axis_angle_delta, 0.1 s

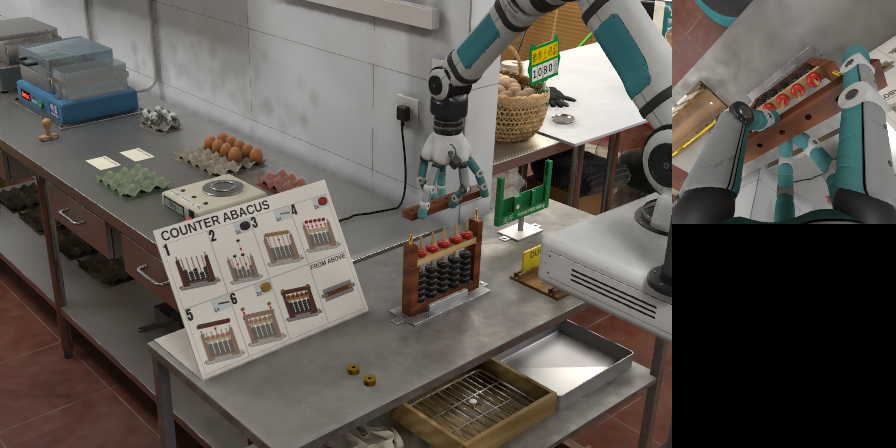R 624 -34 251, -1 0 -100, 100 3 -1, 22, tips 0 -22 145, 96 -31 142, 8 15 144, -8 15 144, -89 -29 145. Base. Camera -635 1212 987, 73 -55 -41, -61 -79 0

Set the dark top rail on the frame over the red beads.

position: 0.2 -0.3 -0.1; rotation: -0.82 -0.57 -0.01 0.2; gripper: 0.7; thumb: 0.0 2.5 -1.5; index: 0.0 0.0 0.0; middle: 0.7 -1.8 -0.6; ring: -0.7 -1.9 -0.7; little: 0.0 0.0 0.0
base: 0.0 0.0 0.0
